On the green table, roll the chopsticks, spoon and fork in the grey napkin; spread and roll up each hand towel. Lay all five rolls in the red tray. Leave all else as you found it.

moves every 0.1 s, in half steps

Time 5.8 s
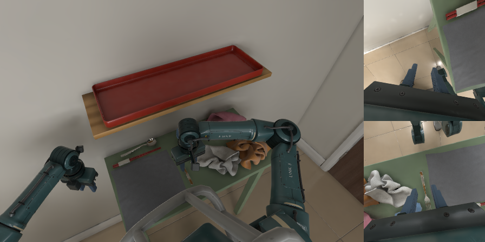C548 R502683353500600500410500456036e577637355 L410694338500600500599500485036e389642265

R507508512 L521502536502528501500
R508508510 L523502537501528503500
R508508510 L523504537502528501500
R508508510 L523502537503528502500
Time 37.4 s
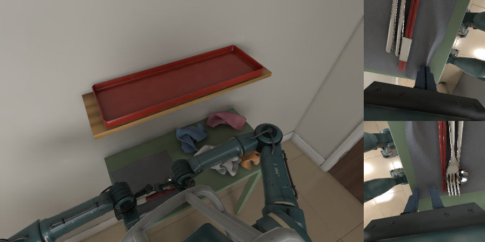C548 R497709333500600501456500590027e568645357 L453710314500600500544500410002e392647271

R500510500
R500510500
hold
hold
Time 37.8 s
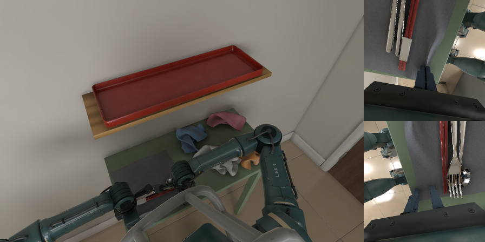C548 R497711333500600500456500590027e568646357 L453710314500600500544500410002e392647271

R499502502500500500496
R498502503
R498502506500500500496
hold
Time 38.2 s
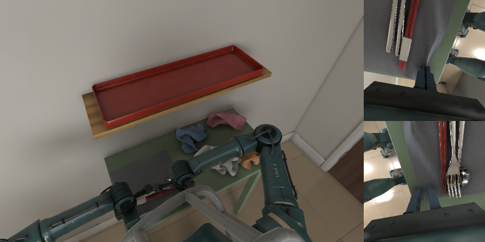C548 R496711333500600500456500590019e568646357 L453710314500600500544500410002e392647271

R499502504500500500496
R497502505
R497502505500500500497
R498502503500500500495
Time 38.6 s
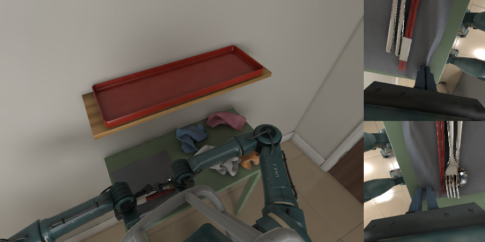C548 R496711334500600500456500590010e567646357 L453710314500600500544500410002e392647271

R499502504500500500497
R498502506500500500497
hold
R499502502500500500497
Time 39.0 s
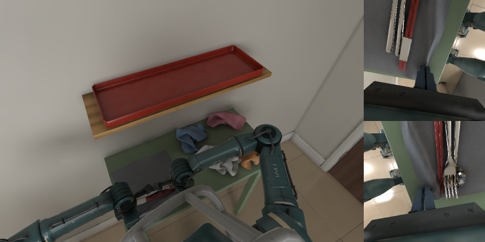C548 R496711335500600500456500590005e568646357 L453710314500600500544500410002e392647271

hold
hold
hold
R502502497500500500510
R503502495500500500518
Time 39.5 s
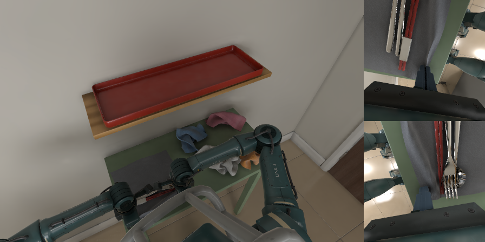C548 R496711335500600500456500590003e568646357 L453710314500600500544500410002e392647271

R503502492
R503502492500500500515
R503502492
R503502495
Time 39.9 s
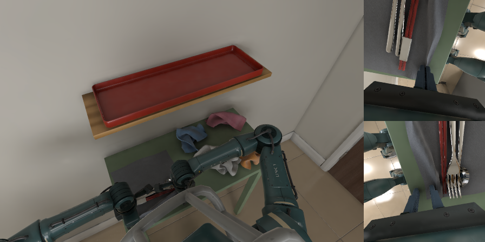C548 R496711333500600500456500590027e568646357 L453710314500600500544500410002e392647271

hold
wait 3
R500504500
R500504500498500499500
hold
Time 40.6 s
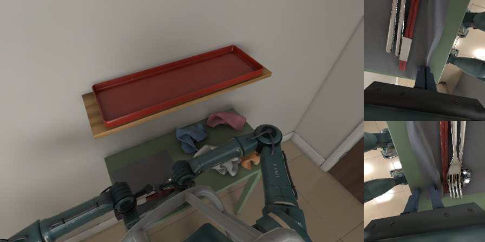C548 R497711333500600500456500590027e568646357 L453710314500600500544500410002e392647271

R501506498
hold
hold
R500488500
R499472504498500499504
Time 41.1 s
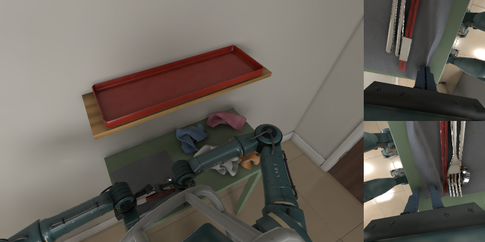C548 R497709333500600500456500590027e568646357 L453710314500600500544500410002e392647271

R491474516
R489492524
R490506518
R497512505
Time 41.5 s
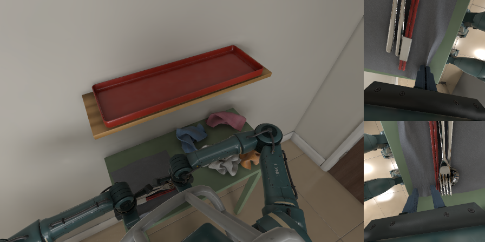C548 R495708336500600499456501590031e567645357 L453710314500600500544500410002e392647271

R500512500
R500514500
R500514500
R500514500
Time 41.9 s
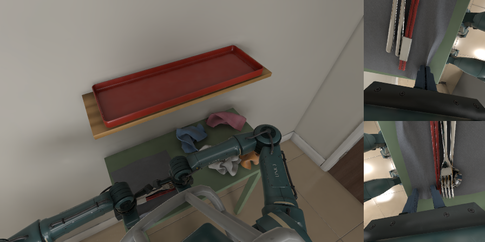C548 R495711336500600499456501590031e567647357 L453710314500600500544500410002e392647271

hold
R500504500
hold
hold
R500504500500500500496
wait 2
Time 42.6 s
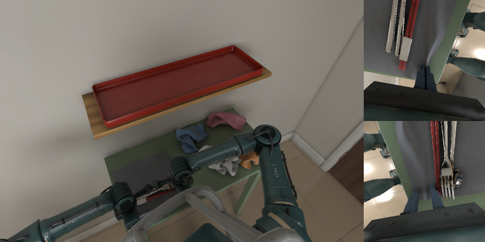C548 R495711336500600500456501590027e567647357 L453710314500600500544500410002e392647271

hold
R501504498500500500496
hold
R501504498
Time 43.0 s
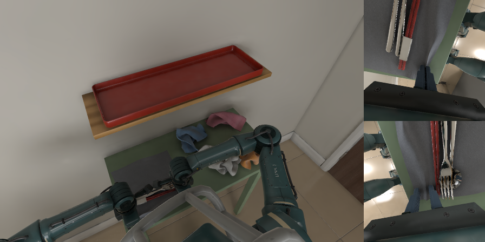C548 R495711336500600500456500590023e567647357 L453710314500600500544500410002e392647271

hold
R501504498498500499496
hold
R501504498
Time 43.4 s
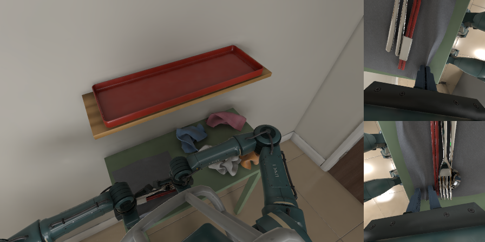C548 R495711336500600499456501590019e567647357 L453710314500600500544500410002e392647271

hold
R501504498500500500496
R502504497
hold
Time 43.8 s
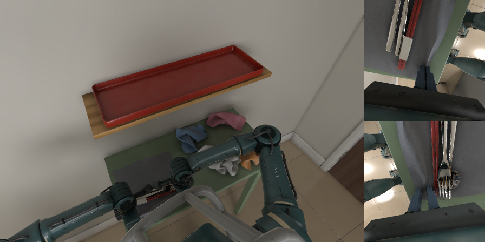C548 R495711336500600499456501590015e567647357 L453710314500600500544500410002e392647271

hold
R501504498500500500497
hold
R501504498
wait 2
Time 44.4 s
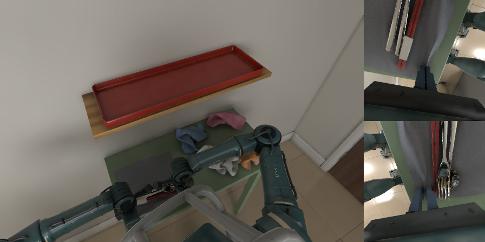C548 R495711335500600500456500590012e567647357 L453710314500600500544500410002e392647271

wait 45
R501504498498500499497
hold
R502504497500500500497
hold
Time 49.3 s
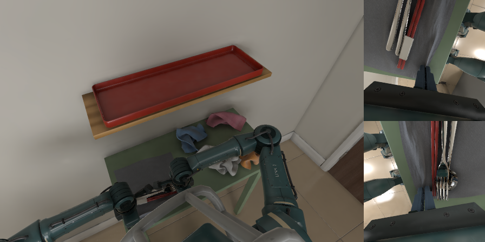C548 R495711335500600499456501590003e567647357 L453710314500600500544500410002e392647271

R501504498500500500497
hold
hold
R502504501500500500505
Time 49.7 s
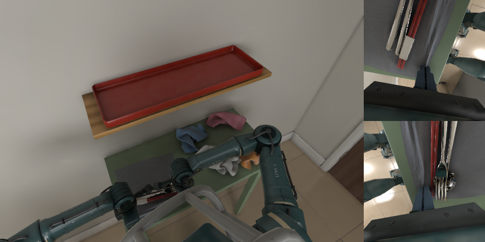C548 R495711335500600499456501590002e568647357 L453710314500600500544500410002e392647271

hold
hold
hold
hold
R501504503498500499510
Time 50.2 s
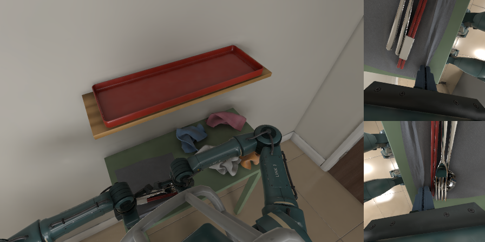C548 R495711335500600499456501590002e568647357 L453710314500600500544500410002e392647271

R499504504498500499514
R499504504
R497504505501500498508
R498504506
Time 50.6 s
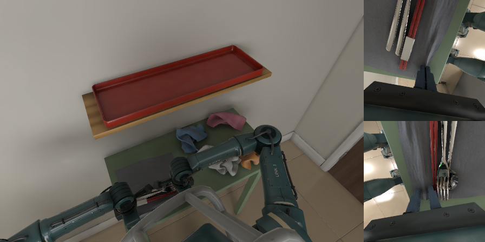C548 R495711335500600499456501590020e567647357 L453710314500600500544500410002e392647271

R498504506500500500507
R498504506 L500502500
R497504505
hold
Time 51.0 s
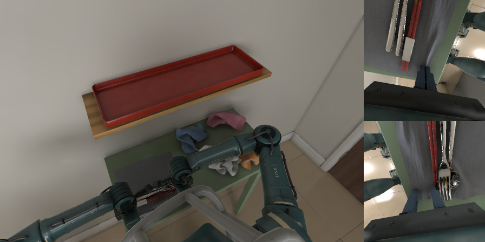C548 R495711336500600499456501590030e567647357 L453710314500600500544500410002e392647271

R499502502
R500490500
R501480498500502500496
R505484493
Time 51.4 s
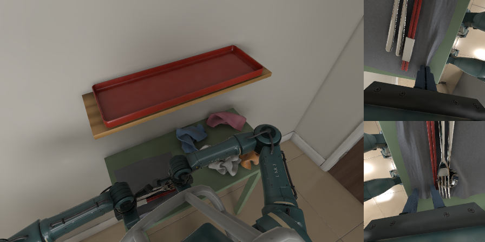C548 R495709336500600499456501590029e567646357 L453710314500600500544500410002e392647271

R508494488500500500500e501490498
R507500486
R506502487
R504502491
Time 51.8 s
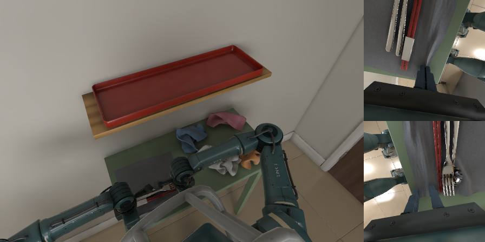C548 R496708334500600499456501590026e568645357 L453710314500600500544500410002e392647271

hold
hold
hold
R499506502
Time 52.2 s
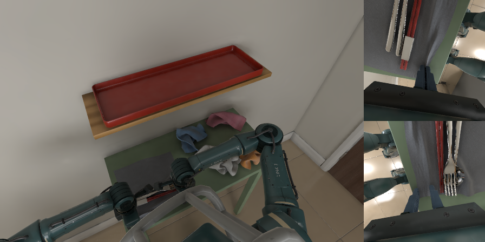C548 R496708333500600499456501590026e568645357 L453710314500600500544500410002e392647271

R498512503
R498516503
R499514502
R500508500
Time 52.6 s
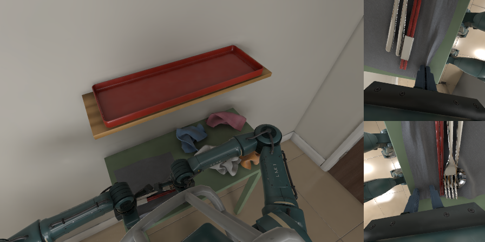C548 R496711334500600499456501590026e568646357 L453710314500600500544500410002e392647271

hold
R500504500500500500497
hold
R502504501
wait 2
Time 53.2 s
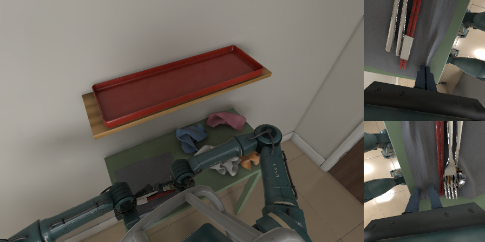C548 R496711334500600499456501590023e568646357 L453710314500600500544500410002e392647271

R500504500500500500497
hold
R499504502500500500497
hold
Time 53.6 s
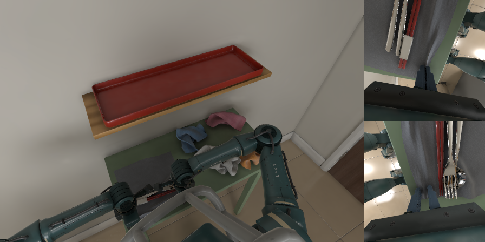C548 R496711334500600499456501590018e568646357 L453710314500600500544500410002e392647271

hold
R502504501500500500497
hold
R502504501500500500497
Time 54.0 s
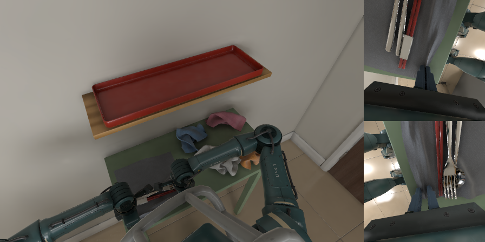C548 R496711334500600499456501590015e568646357 L453710314500600500544500410002e392647271

hold
R499504502498500499497
hold
R501504503500500500497
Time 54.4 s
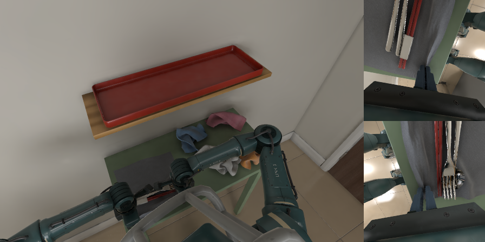C548 R496711334500600499456501590008e568646357 L453710314500600500544500410002e392647271

hold
R501504503500500500497
hold
R500504500
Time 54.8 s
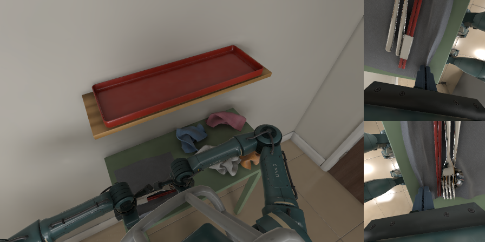C548 R496711334500600499456501590002e568646357 L453710314500600500544500410002e392647271

R500504500501500498505
hold
hold
hold
hold
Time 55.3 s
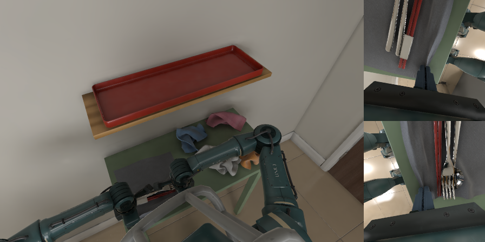C548 R496711334501600499456501590002e567646357 L453710314500600500544500410002e392647271

R501494503496500499500 L498492503496500499500
R501484506492500497500 L495482504491500496500
R500476507491500496500 L497476505489500495500
R498474506489500495500 L497476505489500495500
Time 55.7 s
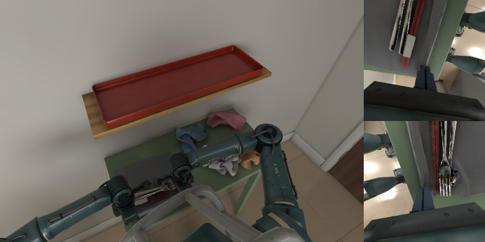C548 R496708335502600495456506590002e568646357 L452707315503600495544494410002e392646271

R498476511482500490500 L492478512483500493500
R496478517477500487500 L488480521476500489500
R494480520473500486500 L486480524473500486500
R494482520473500486500 L486482524473500486500
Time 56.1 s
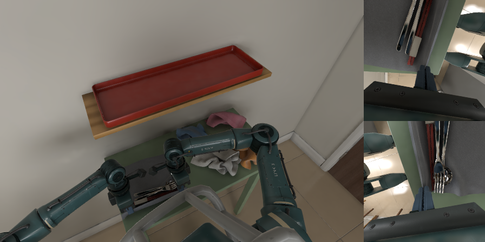C548 R495703338510597479458523587002e565645357 L450702319510597479543477413002e394646274

R493488522475500487500 L485488526475500487500
R490494525475498487500 L482498529475500487500e525504531
R489496526475498487500 L482502529474500489500
R489496526477500487500 L482502529475500490500
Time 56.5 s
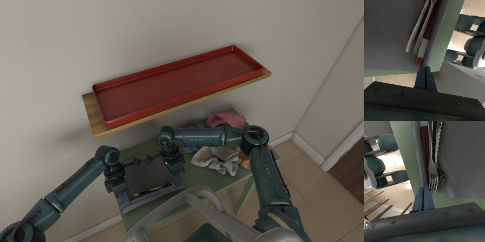C548 R492701343519590460460544580002e558648358 L447701325520590461539456419002e399647281

R490498525480500486500 L485506526480500491500
R491502523483500489500e463506497 L485514521483500493500
R493504522484500491500e463502497 L486516520482500495500
R494504520484500491500e466502496 L489516517485500494500
